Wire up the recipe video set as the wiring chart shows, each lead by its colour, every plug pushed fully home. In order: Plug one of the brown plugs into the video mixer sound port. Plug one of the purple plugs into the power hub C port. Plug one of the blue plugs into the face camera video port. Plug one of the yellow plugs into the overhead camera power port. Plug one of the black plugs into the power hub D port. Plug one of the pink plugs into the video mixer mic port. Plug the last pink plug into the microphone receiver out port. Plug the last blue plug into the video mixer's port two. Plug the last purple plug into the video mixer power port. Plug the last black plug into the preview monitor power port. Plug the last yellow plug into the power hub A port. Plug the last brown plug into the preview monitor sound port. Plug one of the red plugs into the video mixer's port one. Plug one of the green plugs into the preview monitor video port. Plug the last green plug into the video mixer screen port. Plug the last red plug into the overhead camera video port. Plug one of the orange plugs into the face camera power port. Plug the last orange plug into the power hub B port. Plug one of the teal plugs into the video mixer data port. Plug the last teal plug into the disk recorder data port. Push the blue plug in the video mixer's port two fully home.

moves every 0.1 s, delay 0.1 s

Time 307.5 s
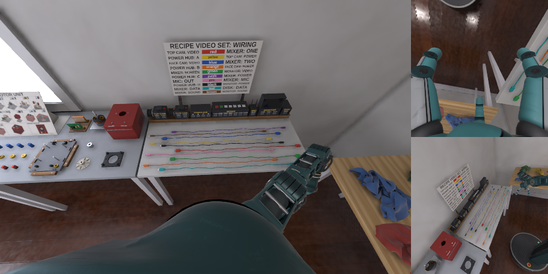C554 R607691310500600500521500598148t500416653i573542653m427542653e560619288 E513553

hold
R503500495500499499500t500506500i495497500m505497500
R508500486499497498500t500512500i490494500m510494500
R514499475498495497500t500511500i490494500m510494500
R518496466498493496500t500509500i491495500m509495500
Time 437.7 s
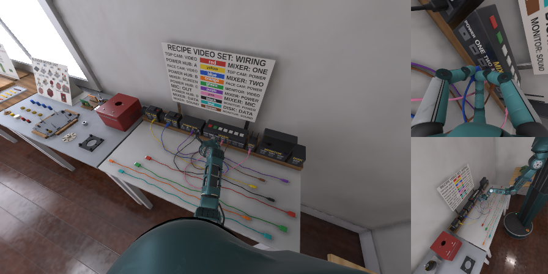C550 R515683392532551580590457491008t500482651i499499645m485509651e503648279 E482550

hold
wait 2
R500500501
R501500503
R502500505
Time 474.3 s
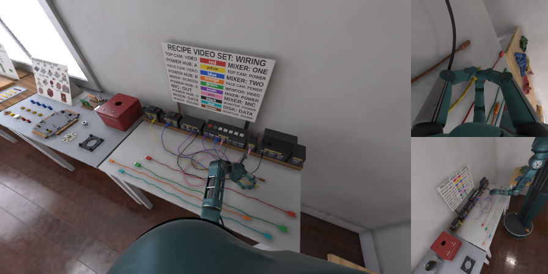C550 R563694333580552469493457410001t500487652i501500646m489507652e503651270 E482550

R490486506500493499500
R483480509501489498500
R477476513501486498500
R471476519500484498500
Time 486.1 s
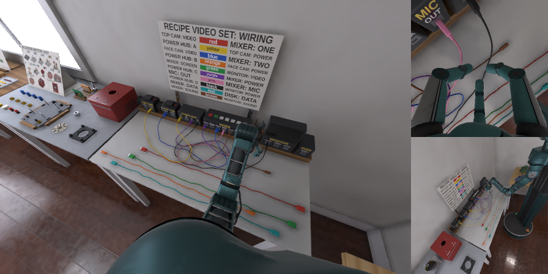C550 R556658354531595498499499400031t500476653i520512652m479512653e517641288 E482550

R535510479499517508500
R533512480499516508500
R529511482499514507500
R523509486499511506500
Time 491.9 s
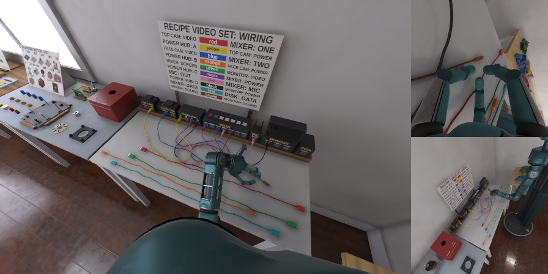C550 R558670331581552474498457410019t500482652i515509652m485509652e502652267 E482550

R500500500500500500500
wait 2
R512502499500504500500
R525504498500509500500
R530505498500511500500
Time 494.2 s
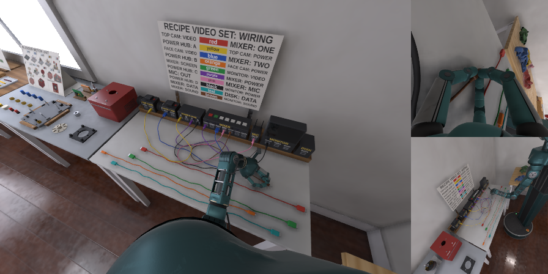C550 R572677328576551461484457411002t500487651i502501646m489507651e507650273 E482550

Ri492496495
R500500500t500515492
R500497500
R500492500t500512493i495497497m516491490
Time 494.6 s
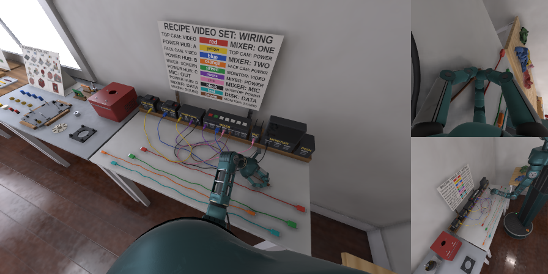C550 R572677328576552461484457411001t500488651i501500646m489507651e507650273 E482550

R500486501t500510495i498499499m513492493
R499484501m513492493
R499490500
Rm513492492
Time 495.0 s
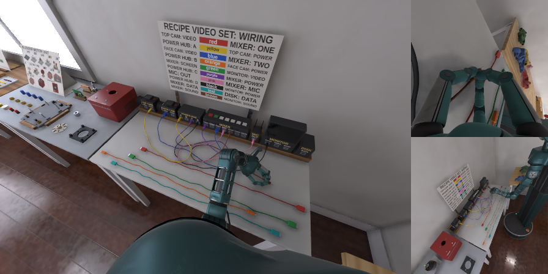C550 R572671329576552461484457411001t500487652i501500646m488507652e507649274 E482550

R500499500
hold
hold
R501497501500497500500
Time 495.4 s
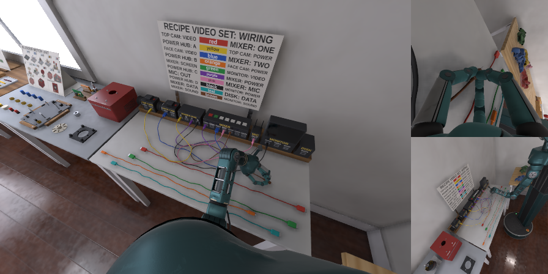C550 R572671328576552461484457411001t500487652i501500646m488507652e507649274 E482550

R503493502499493500500
R505488502499488501500m513491492
R506485502499485501500m513491492
R507484503500483501500m512491492
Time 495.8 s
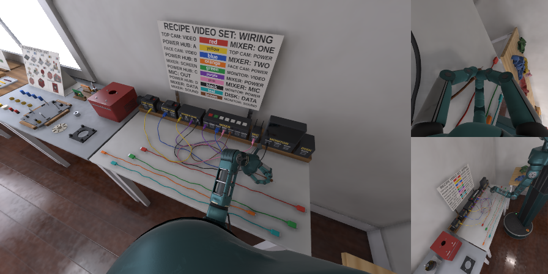C550 R574667330580552471496456410001t500487652i501500646m488507652e507650272 E482550

R508483505500481501500m512491492
R510485506499481501500m512491492
R511487507499481500500m512491492
R512489509499481500500m512491492
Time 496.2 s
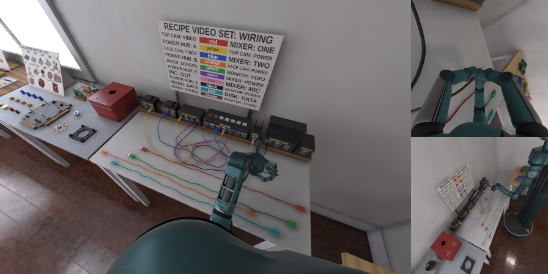C550 R578661333585553493521455413001t500487652i501500646m488507652e508651267 E482550

R513490510500480500500m512491492
R513492511500480500500m512491492
R513493511500481500500m512491492
R513495512500481500500m512491492
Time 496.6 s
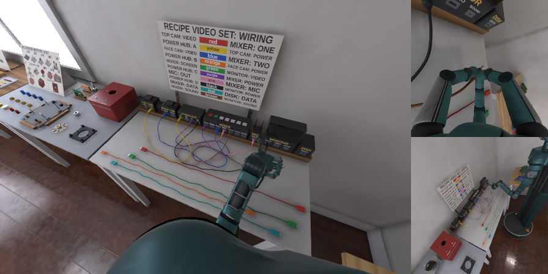C550 R583657338583553518545455423001t500487652i501500646m489507651e512651266 E482550

R514496512500481500500m512491493
R514498512500481500500m512491493
R513499512500480500500m512491493
R513500512500480500500m512491492
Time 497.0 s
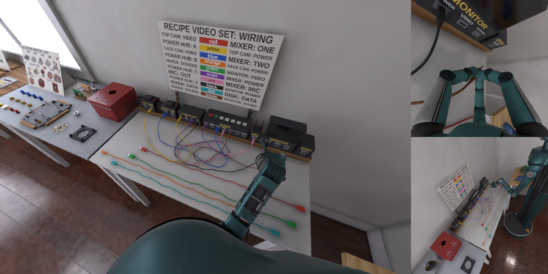C550 R588655344575553540565455439001t500487652i501500646m489507651e518650266 E482550

R513501511500481500500m512491492
R512503510501481500500m512491492
R512504510501481500500m512491492
R512505510501481500500m512491492
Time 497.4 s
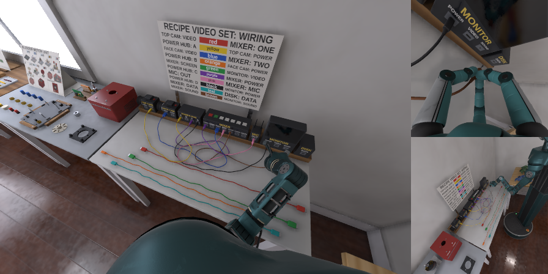C550 R593656349560552560580455460001t500487652i501500646m489507651e526647268 E482550

R511506510501481501500m511491493
R510507509501480501500m511491493
R510508508501481500500m511491493
R508507507501483500500m511491493
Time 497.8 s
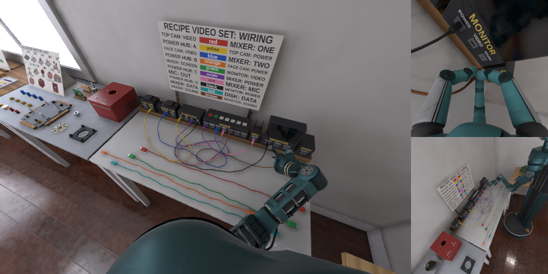C550 R597659354539552576588456484001t500487652i501500646m489507651e536641271 E482550

R506505506500486500500m511491493
R504504504500490500500m511491493
R503503503500493500500m511491493
R501501501500496500500m511491493
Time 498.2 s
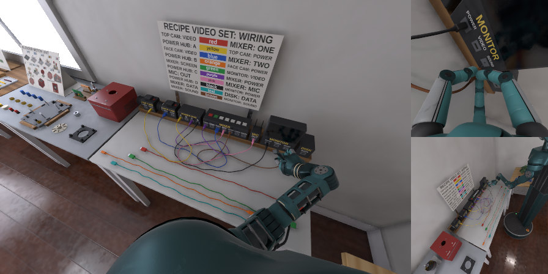C550 R599661356525551583590456500001t500487652i501500646m489507651e545635274 E482550

R501500500500498500500m511491493
Rm511491493
Rm511491493
Rm511491493
Rm511491493
Rm511491493
Rm511491493
Rm511491493
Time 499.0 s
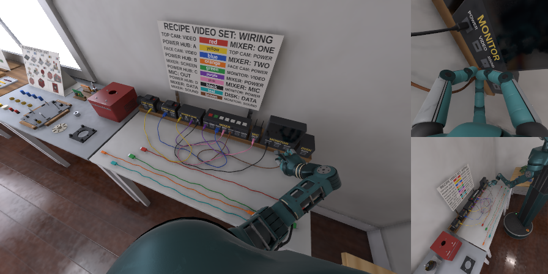C550 R600662357522551583590456503001t500487652i501500646m489507651e547633274 E482550

Rm511491493
R500500501m511491493
R500500503499501501500m511491493
R501500505498502501500m511491493
R501500505498503501500m511491493
R501500505498504502500m511491493
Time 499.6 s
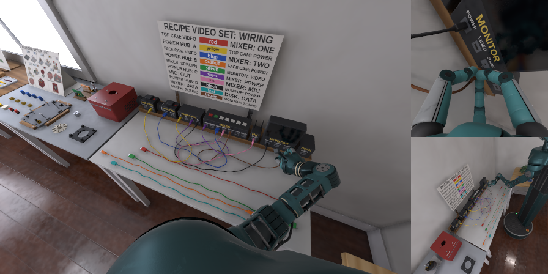C550 R600662358523553582590457502001t500487652i501500646m489507651e547633275 E482550

R502500505m511490493
R502500505m511490493
R502500504m511490493
R502500504m511490493
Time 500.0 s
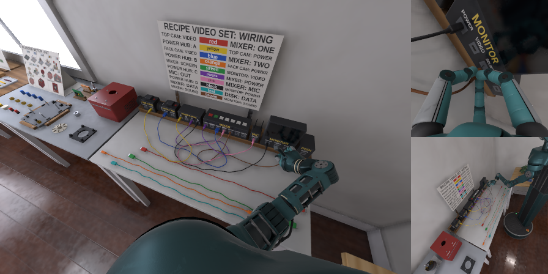C550 R601662360525554580591459499001t500487652i501500646m489507651e548632277 E482550

R501500505m511490493
R501499505m511490493
R502499506t500512494i496497497m513489491
R502500507t500513493i494496495m515488489
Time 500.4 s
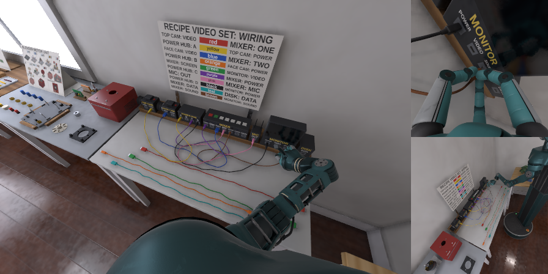C550 R601662362525554580591459499001t500487652i501500646m489507651e549630278 E482550

R502501507t500515492i492495494m517487488
R501501506m517487488
R501500506m517487489
R502501506m517487489
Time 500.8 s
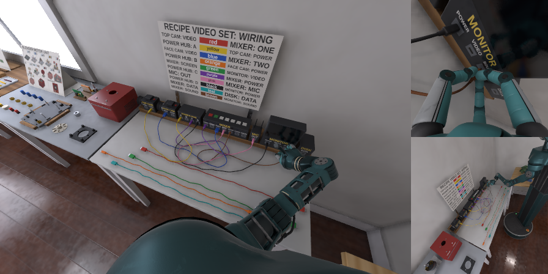C550 R602662363525554580591459499000t500488651i500500646m489506651e549629280 E482550

R502501507m517487489
R502501508m517487489
R502501509m517487489
R502501509i493496495m517487489
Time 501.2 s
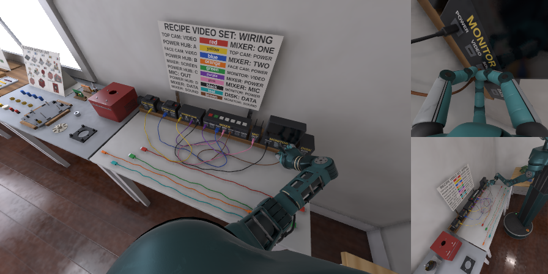C550 R602662364525555580591459499000t500488651i500500645m489506651e550629280 E482550

R503501510m517487489
Rm517487489
R503501510m517487489
R502501509m517487489
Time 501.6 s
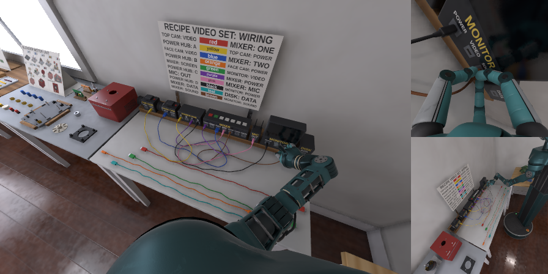C550 R602662365525555580591459500000t500488651i500500645m489506651e550628281 E482550

R502501510m517487489
R503501511m517487489
Rm517487489
Rm519489488
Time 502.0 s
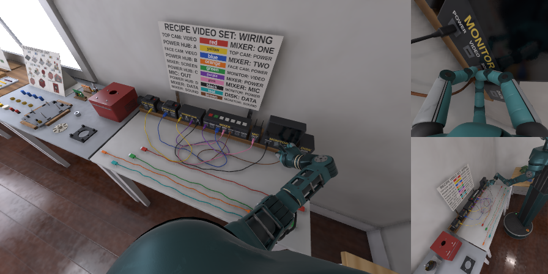C550 R603662366525555580591459500000t500488651i500500645m489506651e551627282 E482550

hold
hold
R500500504
R499500500t500511494i495497496m514492491
R499500500t500504498i498499498m505497497
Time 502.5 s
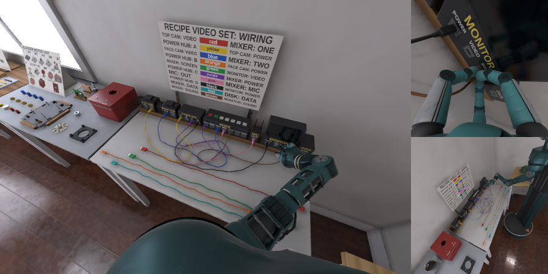C550 R602662365525555580591459499000t500488651i500500645m489506651e550627281 E482550

R499500500t500499500i501500500m499500500
R499500500t500499500i501501500
Rt500499500i502501500m499500500
hold
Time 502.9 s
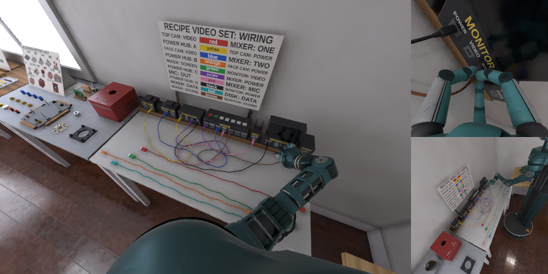C550 R602662364525554580591459499004t500486652i501500645m487508651e550628280 E482550

R499500499
R498498497
R498495494m501499499
R497490492
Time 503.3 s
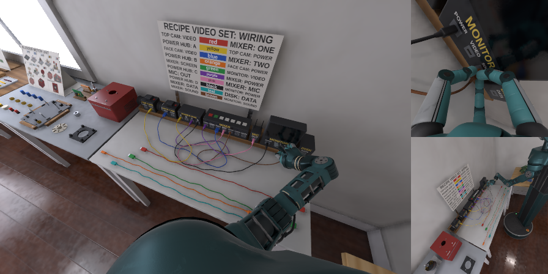C550 R602661363525554580591459500005t500486652i502501645m486508652e549629279 E482550

R496485490
R494480488t500499500i506503503m500500501
R494479487500501500500t500496500i511506505m497502501
R495486487499505500500t500492501i515509506m493504502
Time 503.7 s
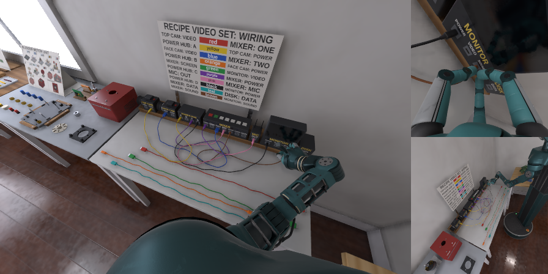C550 R600654358525554580591459499007t500485652i505503647m487508651e548631277 E482550

R496496488499510500500t500493501i512507504m494504501
R496501487499515500500i508505503
R495502484500518500500t500498500
R494503483500519499500i503501501
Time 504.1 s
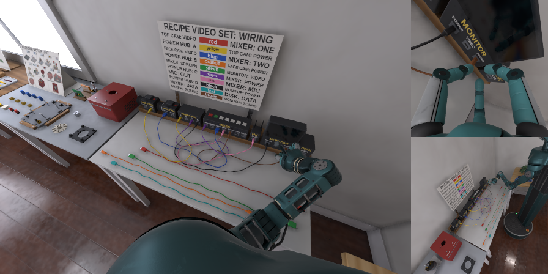C550 R599652352539555574590459484027t500478653i518510652m481511653e543637273 E482550

R494505483499519499500
R495505482499519500500
R495506482500519500500
R494506482500519500500
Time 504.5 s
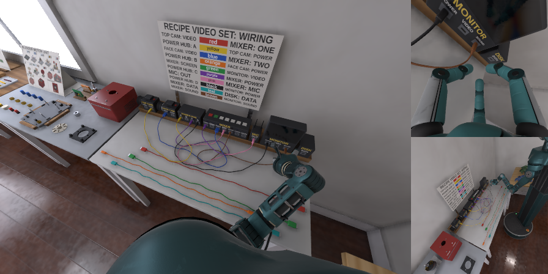C550 R597654344558556559581458460029t500477652i520512653m480511653e532644268 E482550

R494506482499519499500
R494507481499519499500
R495507481500519500500
R495507481500518500500
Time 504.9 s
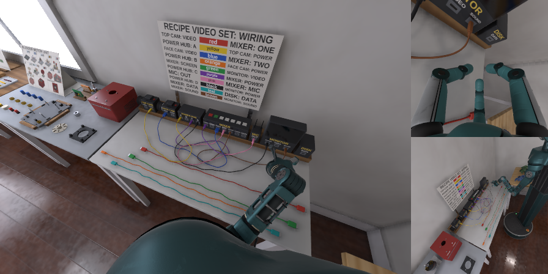C550 R595657335573556540567457439030t500477652i520512653m480511653e522649264 E482550

R494508481500518499500
R494508480500519499500
R494507480500519499500
R495508480500519500500
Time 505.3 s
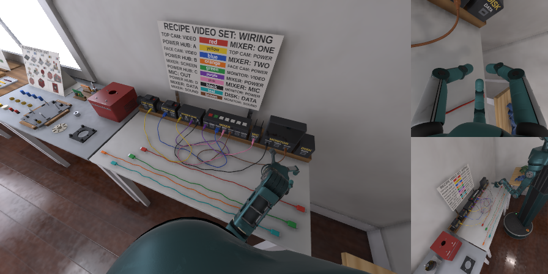C550 R593660326581555519547457423030t500477652i520512653m480511653e515652260 E482550

R495509480500519500500
R495509480500519499500
R494510480500519499500
R494511480500519499500
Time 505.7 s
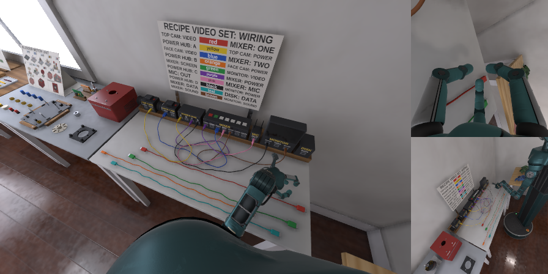C550 R591664317584555495523457413030t500477652i520512653m480511653e510653258 E482550

R495511480500518499500
R496510483500516499500
R496509487500513499500
R497506491500509499500
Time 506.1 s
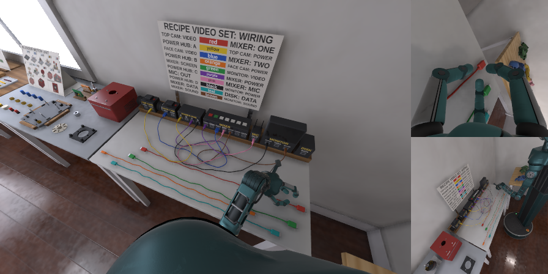C550 R589668308581554475500457410030t500477652i520512653m480511653e507654257 E482550

R498504494500506500500
hold
R500500499
R500500500500500500500
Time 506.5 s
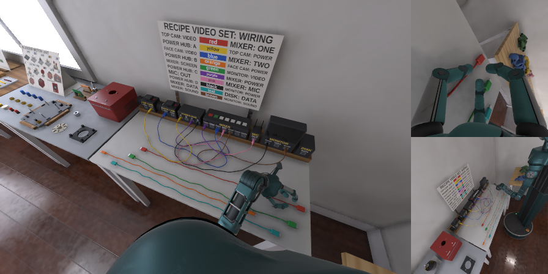C550 R588670306579553469493457410030t500477652i520512653m480511653e507654256 E482550

hold
R500500500
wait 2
R512502495500501500500
R523505491500502500500
R528506489
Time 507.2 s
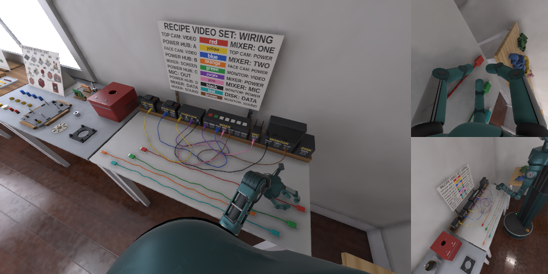C550 R592671305578553468492457410030t500477652i520512653m480511653e508654257 E482550

R526506490500501499500
R519507492
R512509495
R505509498
